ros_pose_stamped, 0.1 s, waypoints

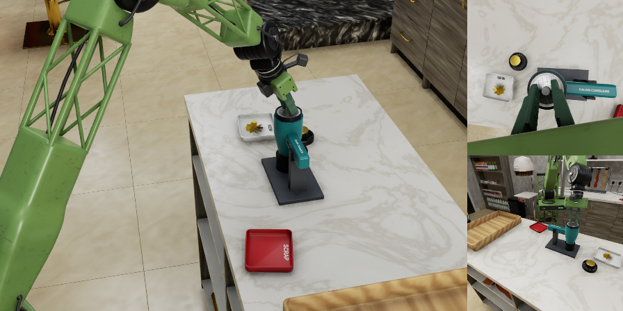R 947 62 190, 40 -11 -91, -27 -96 0, 22. Base. Camera -140 -896 1057, 56 60 -57, 72 -69 -3
pose: {position: {x: 0.9472, y: 0.0622, z: 0.1902}, orientation: {x: 0.968, y: -0.131, z: 0.212, w: 0.030}}
gripper: {position: 0.0219}
base: {forward: 0.0000, left: 0.0000, turn_left: 0.000}

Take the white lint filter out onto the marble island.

pose: {position: {x: 0.9471, y: 0.0621, z: 0.1905}, orientation: {x: 0.968, y: -0.131, z: 0.211, w: 0.030}}
gripper: {position: 0.0089}
base: {forward: -0.0001, left: -0.0001, turn_left: 0.000}
